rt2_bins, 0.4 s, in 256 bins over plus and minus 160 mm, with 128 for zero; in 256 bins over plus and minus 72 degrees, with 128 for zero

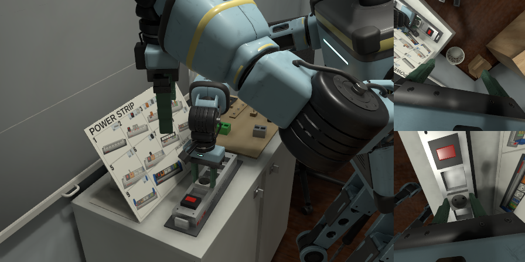R 446 -45 59, 0 0 -100, 90 -43 0, 45. L 509 263 460, 0 0 -100, 0 100 0, 110. Base. Camera 457 838 753, 1 -86 -51, -100 1 -2

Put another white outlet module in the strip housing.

0 128 127 129 128 128 128 116 128 128 128 128 128 128 0 128 128 128
